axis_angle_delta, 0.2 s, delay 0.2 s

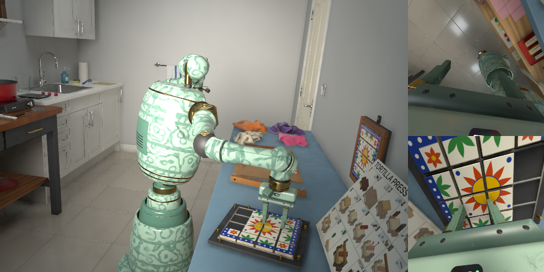R 91 -777 39, 0 1 -100, -66 75 0, 49. L 320 339 166, 0 0 -100, 0 -100 0, 110. Base. Camera -559 -1510 569, 44 86 -26, 90 -44 7

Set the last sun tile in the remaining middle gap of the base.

right position: 0.0 0.0 0.0; gripper: 6.4
left position: 0.0 0.0 0.0
base: 0.0 0.0 0.0
